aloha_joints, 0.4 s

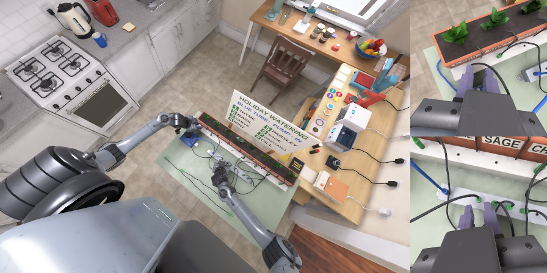R joints 21 18 -89 80 16 -51 54, 366 16 974, 52 17 -84, 39 -92 5, 21. L joints -6 28 -8 87 -38 -31 21, 464 284 1035, 49 -28 -83, -53 -84 -3, 21. Torso joints 786. Base. Camera 202 31 1891, 25 19 -95, 60 -80 0
[-0.101, 0.494, -0.136, 1.526, -0.670, -0.547, 0.369, 0.23, 0.372, 0.318, -1.551, 1.402, 0.273, -0.884, 0.943, 0.23, 0.786, 0.000, 0.000, 0.000]

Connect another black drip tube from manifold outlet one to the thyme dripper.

[-0.133, 0.488, -0.165, 1.827, -0.811, -0.827, 0.552, 0.23, 0.365, 0.364, -1.443, 1.545, 0.034, -1.065, 0.897, 0.27, 0.786, 0.000, 0.000, 0.000]
